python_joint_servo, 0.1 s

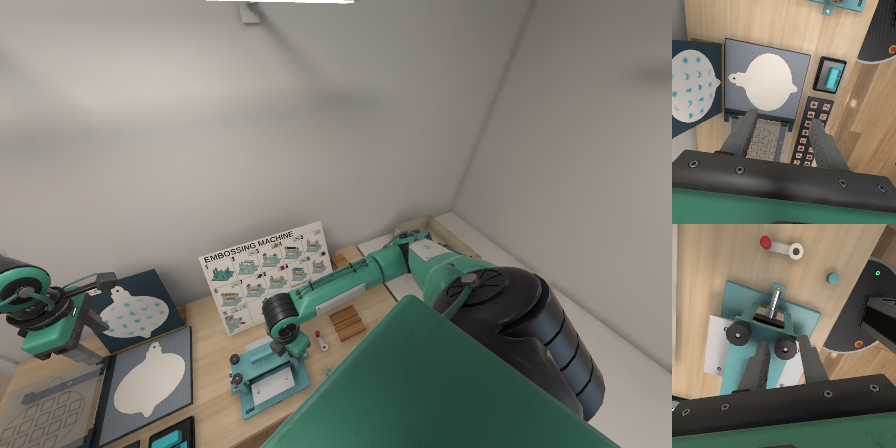R joints 41 42 -78 120 48 -88 -26, 393 -152 136, 1 0 -100, -98 -19 -1, 33. L joints 102 33 -115 96 -82 70 -48, 608 158 333, 0 0 -100, -95 31 0, 59. Torso joints 864. Base. Camera 117 -58 843, 54 -52 -66, -69 -73 0
right.servo_j([0.713, 0.738, -1.367, 2.095, 0.829, -1.529, -0.460])
right.gripper.move(0.033)
left.servo_j([1.772, 0.571, -2.010, 1.682, -1.437, 1.225, -0.832])
left.gripper.move(0.059)
torso.move(0.864)
base.move(0.000, 0.000, 0.000)

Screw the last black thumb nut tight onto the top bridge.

right.servo_j([0.811, 0.751, -1.480, 2.095, 0.869, -1.467, -0.916])
